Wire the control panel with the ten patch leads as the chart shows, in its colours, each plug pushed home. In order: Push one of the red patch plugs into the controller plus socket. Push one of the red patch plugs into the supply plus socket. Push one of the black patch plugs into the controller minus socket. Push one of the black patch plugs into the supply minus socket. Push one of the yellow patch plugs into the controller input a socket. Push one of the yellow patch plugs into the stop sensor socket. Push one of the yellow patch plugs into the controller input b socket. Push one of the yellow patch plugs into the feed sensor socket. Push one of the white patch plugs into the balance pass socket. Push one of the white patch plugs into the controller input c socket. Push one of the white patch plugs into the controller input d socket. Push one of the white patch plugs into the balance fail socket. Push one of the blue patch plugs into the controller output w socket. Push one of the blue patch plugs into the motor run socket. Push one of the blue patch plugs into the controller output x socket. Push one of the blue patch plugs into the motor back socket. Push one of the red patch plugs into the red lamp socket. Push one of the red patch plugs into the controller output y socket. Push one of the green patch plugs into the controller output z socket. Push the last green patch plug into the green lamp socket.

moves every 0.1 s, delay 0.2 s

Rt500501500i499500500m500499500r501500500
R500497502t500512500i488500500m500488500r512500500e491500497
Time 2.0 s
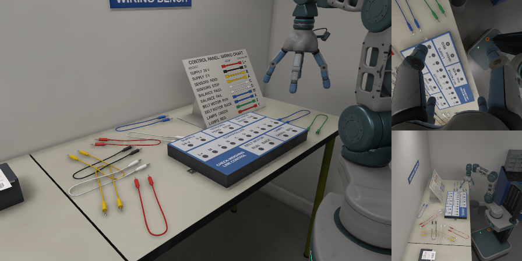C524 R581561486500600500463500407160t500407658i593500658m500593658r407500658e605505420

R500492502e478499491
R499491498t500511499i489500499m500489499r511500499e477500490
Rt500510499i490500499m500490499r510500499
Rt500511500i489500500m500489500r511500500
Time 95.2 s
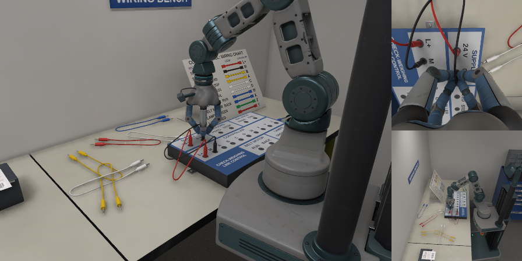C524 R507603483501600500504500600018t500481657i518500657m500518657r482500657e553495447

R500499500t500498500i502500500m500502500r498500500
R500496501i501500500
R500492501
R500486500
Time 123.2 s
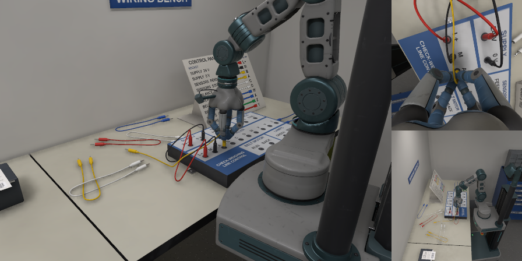C524 R524601469500600500530500596002t500489657i513500658m500511657r491500656e570491435

R500509499
R501510500
R501512500
hold
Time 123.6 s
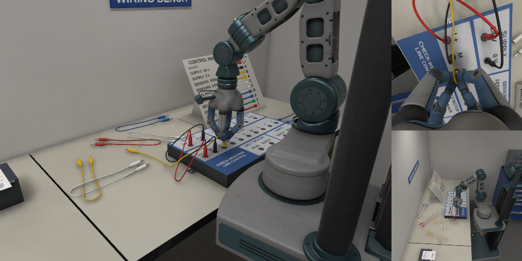C524 R524602469500600500530500595002t500489657i513500658m500510657r491500656e569491436

hold
hold
R500504499t500503499i492500496m500493497r505500498
R500501499t500499500i498500498m500499499r499500500
R500500499t500491500i507500499m500508500r491500501
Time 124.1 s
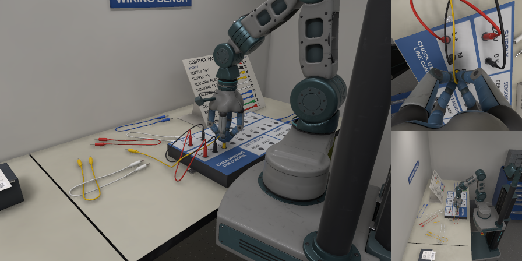C524 R524603469500600500530500595002t500489657i512500658m500511657r490500656e569491436

Rt500489501i509500500m500511501r488500501
Rt500490501i509500500m500511501r488500501
Rt500496501i505500501m500507501r494500501
Rt500499500m500502500
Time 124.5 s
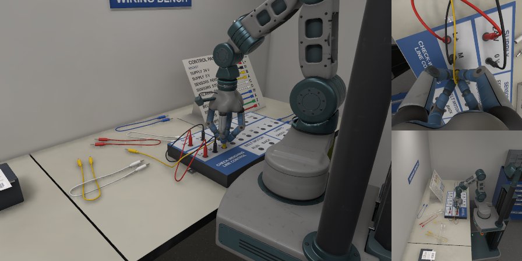C524 R524603469500600500530500596021t500479657i520500657m500520657r480500657e569491436

Rt500499500i502500500m500502500r498500500
R500496500
R500492501
R500486501t500499500
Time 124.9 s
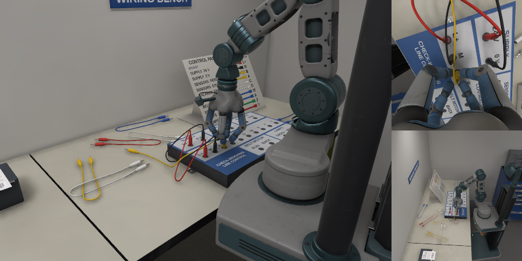C524 R524602469500600500530500596026t500477658i523500657m500523658r477500657e569491436

R501481500
R500474500
R499471500500499500500t500501500m500499500
R493477501501494501500t500505498i494500498m500493497r506500498
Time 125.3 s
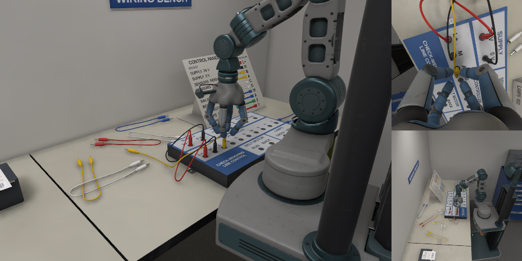C524 R524594469500600500530500596028t500477658i523500657m500524658r476500657e574490432

R485485502502489503500t500502500i498500500m500498500r503500500
R477490503503482504500t500505498i492500497m500492497r508500497
R472492504504475505500t500499501i502500501m500502501r498500501
R469495505505473505500i501500501m500501501r499500501
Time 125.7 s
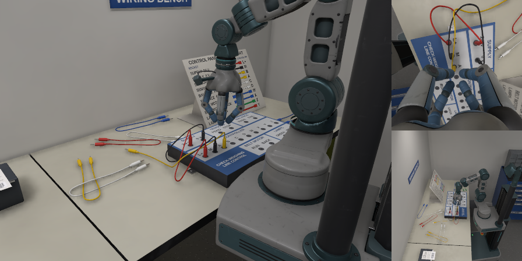C524 R518586470496600503514498599021t500480657i520500656m500520657r480500656e575490431

R468497505505473505500r497500502
R467498505506473505500
R467499505507473505500m500501500
R466500505508474505500
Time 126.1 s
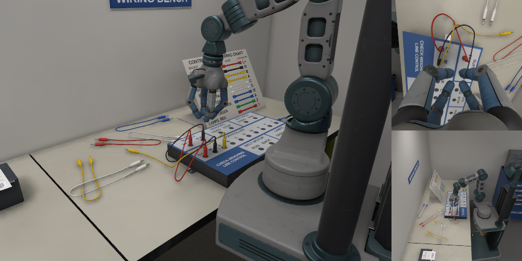C524 R504584472487599507474490596022t500479658i521500657m500521657r479500658e570490434

R465501505509474505500
R466503505509474504500
R466504505509475504500
R466505505510475504500
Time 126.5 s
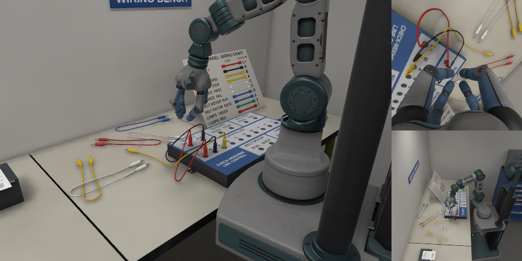C524 R489585474477597511440477576023t500479658i521500657m500521657r479500658e562491437

R466505505511475503500
R466506505512475503500
R466507505512476503500
R467508505513476502500
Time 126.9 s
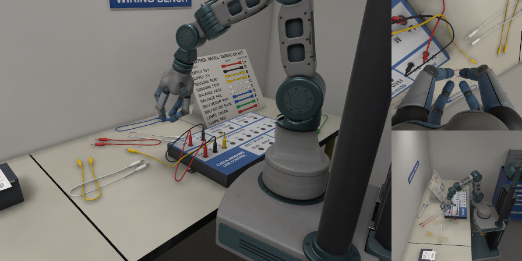C524 R474587477468593516418464544023t500479658i521500657m500521657r479500658e553492440

R467510505514476502500
R467512505514476502500e479509506
R469513505514477502500
R471515504515477502500
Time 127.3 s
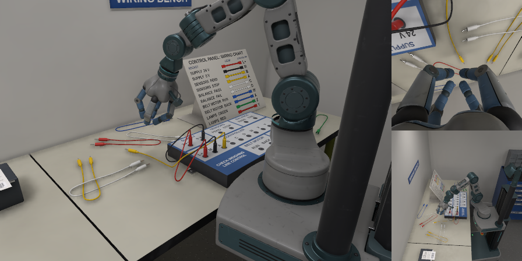C524 R459591479459589520410457505023t500479658i521500657m500521657r479500658e543495443

R471518504515478501500
R477519504512483501500
R485517503509489501500
R493511501505494500500
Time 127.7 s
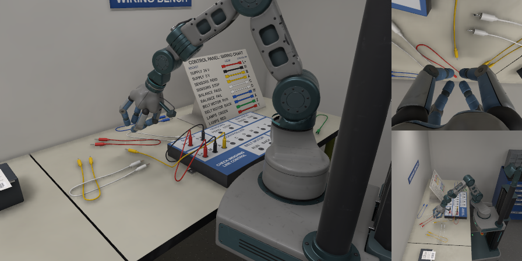C524 R447599481451584523414459468023t500479658i521500657m500521657r479500658e533500446

R497505500
R500501500
hold
hold
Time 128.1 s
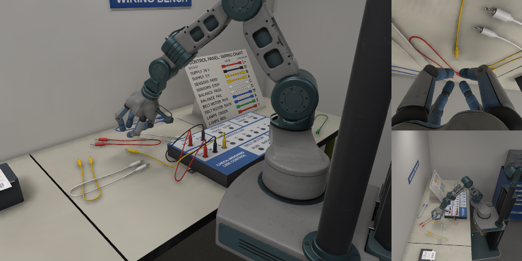C524 R445601481450583524416461462023t500479658i521500657m500521657r479500658e530501446

hold
R501514501500500501500
R501528501
R501535501501500501500
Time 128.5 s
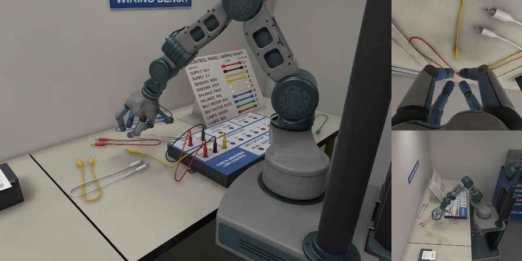C524 R445603481449583524417460462023t500479658i521500657m500521657r479500658e529502447

R501532500501500502500
R501524499
R501516500
R500508500
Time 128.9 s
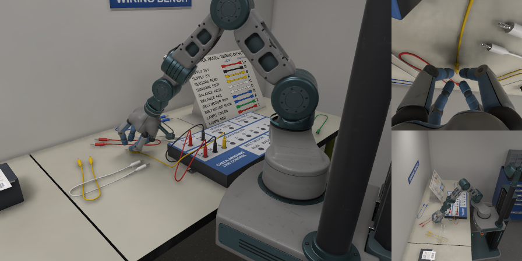C524 R446617481448582525417459461023t500479658i521500657m500521657r479500658e522507449

hold
hold
Rt500504501i496500501m500495501r506500500
hold
Rt500499501i502500501m500495500
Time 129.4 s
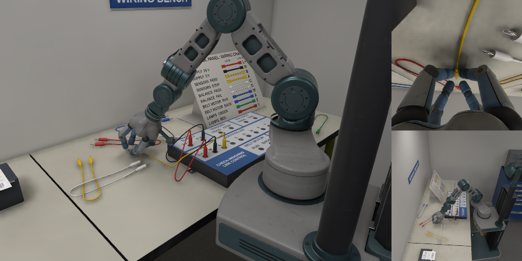C524 R445618481448581525417459461020t500481657i519500657m500521657r480500658e521508449

Rt500508495i487500492m500487492r513500492
Rt500518489i473500482m500474482r526500482
Rt500526482i461500470m500465471r536500471
Rt500525483m500469475r531500475
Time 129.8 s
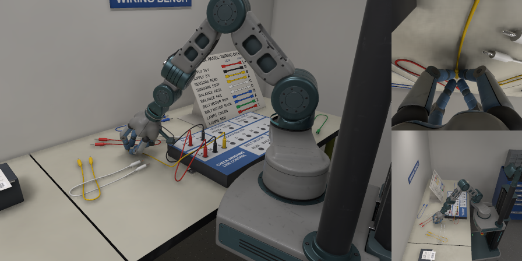C524 R446619481448582525417459461007t500484656i516500656m500510654r491500653e521508449

Ri465500474
R500499500m500471477
R500496500
R500492500t500521486i468500476m500473479r527500479
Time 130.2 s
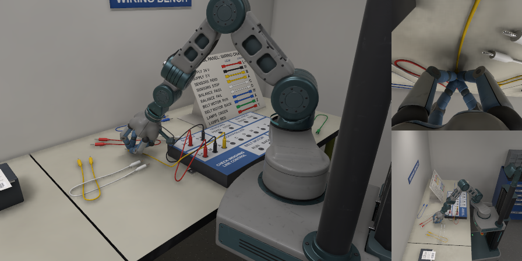C524 R446618481448582525417459461003t500487655i513500655m500509653r492500652e521508449

R500487500t500516490i475500483m500480486r520500486
R500484500t500510495i482500490m500487493r512500493
R500482500t500509496i485500492m500490495r510500495
R500487500r510500494
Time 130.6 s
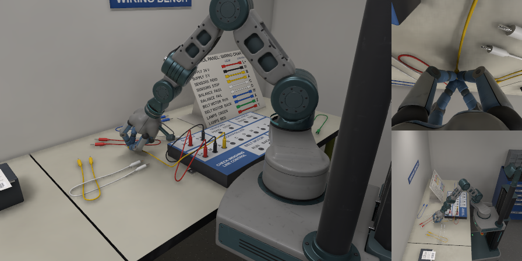C524 R445614481448582525417459461004t500487655i513500655m500509653r492500653e524506448

R500494500m500489493
hold
hold
hold
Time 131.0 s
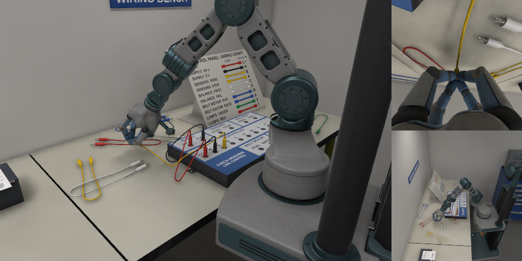C524 R446610481448582525417459462005t500486656i513500655m500510654r491500653e526504448

hold
hold
hold
hold
R496494486499501500500e503499492
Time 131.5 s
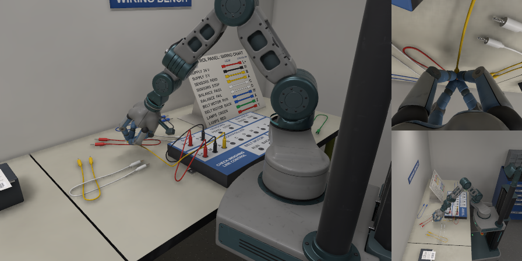C524 R446610481448582525417459461005t500486656i513500655m500510653r491500653e526504448

R491488470498502501500
R488482455495506503500t500511494i484500490m500487492r513500492
R488477448492510505500t500509495i486500492m500489494r511500494
R495470449490513506500t500512493i482500488m500485490r515500490
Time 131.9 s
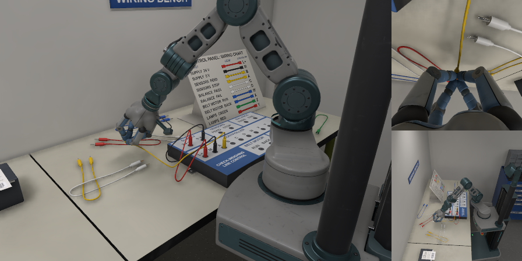C524 R443607473447581525417457465005t500486656i513500655m500510653r491500653e527502442

R503464453489514507500t500515491i478500485m500481487r519500487
R509461458488514507500t500517489i474500482m500477484r522500484
R513459463487515507500t500520487i471500478m500474481r525500481
R516456471486515507500t500522485i468500475m500471478r528500478
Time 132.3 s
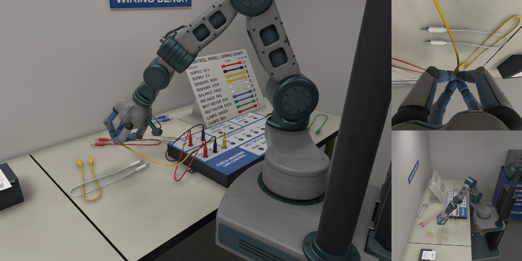C524 R442593451444580523417445488004t500486655i513500655m500510653r491500653e536495434

R519454480486516507500t500523484i466500473m500470476r530500476
R521453494486516506500
R523453505485516507500r529500476
R523455516484516507500
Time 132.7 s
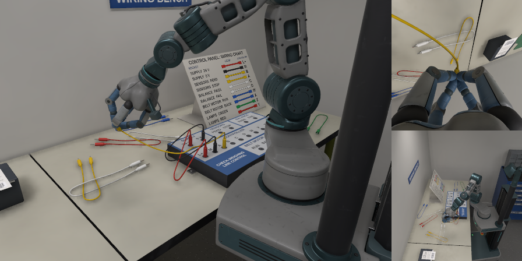C524 R449574440440578520425437519004t500486655i512500655m500509653r492500653e554491434

R524458522484516507500
R524460527484516507500
R524462529483516507500
R526468534483516507500
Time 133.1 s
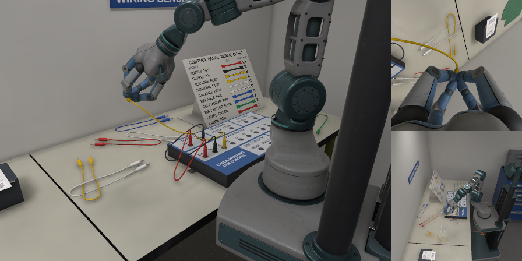C524 R459555447436575517440438550004t500486655i512500655m500509653r492500653e573491434

R526475538483516507500
R527484542483516506500
R527493544482515506500
R526501545482515507500
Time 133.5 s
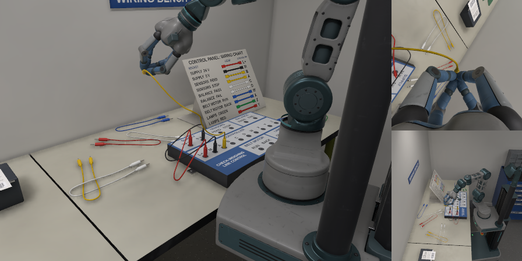C524 R470542461432572514462449577004t500486655i512500655m500509653r492500653e582491427

R526507546482515507500
R525510546482515506500t500522486i469500476m500473479r527500479
R525513545481515506500t500518489i474500482m500479485r521500485
R527515544481514506500t500515491i478500485m500482488r517500488e497504527
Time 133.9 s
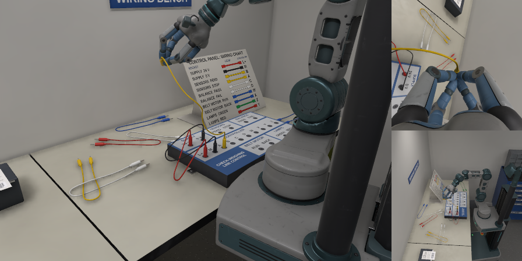C524 R482543481429569511485470594004t500486655i512500655m500509653r492500653e579490428

R530518541482514506500t500518489i474500482m500478485r521500485e502506530
R534523535482514505500t500515491i478500485m500482488r518500488
R536526529482513505500t500510495i485500491m500489493r511500493
R539530521482513505500i486500492m500490494r510500494
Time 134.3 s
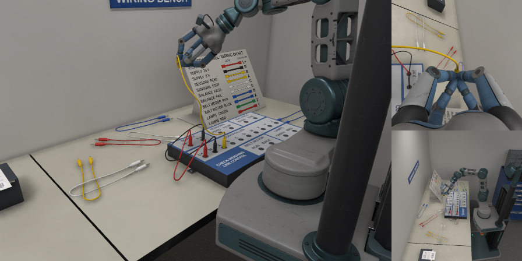C524 R494550499425566508508497600004t500486655i513500655m500509653r492500653e579493440

R542533515482513505500
R543536508483512504500
R543538504483511504500
R544539503483511503500
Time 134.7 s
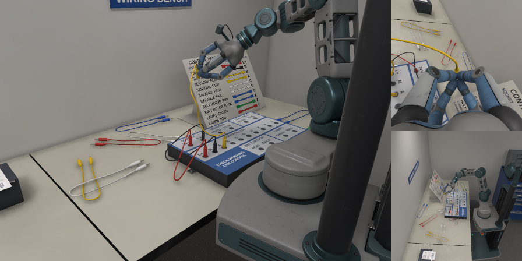C524 R511563507422562506526524593005t500486656i513500655m500510653r491500653e585496449

R544541502484510503500
R541545502485509503500
R535548502486508502500e524528524
R522545501490506501500
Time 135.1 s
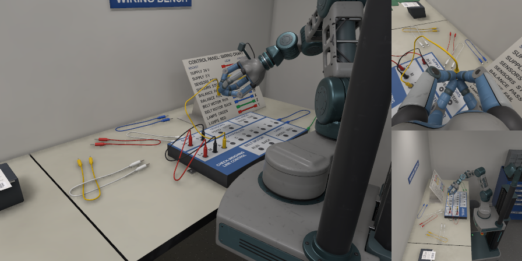C524 R530580508419558504538548579005t500486656i513500655m500510653r491500653e595504458

R509539500
R501527500499501500500t500512493i481500488m500485490r515500490
R499516500t500510495i485500491m500489493r511500493
R500507500
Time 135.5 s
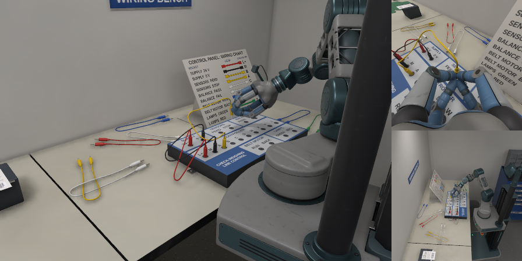C524 R538599508418557503542557570005t500486656i513500655m500510653r491500653e600513466

R500503500
R500501500
Rr511500494
R500500500
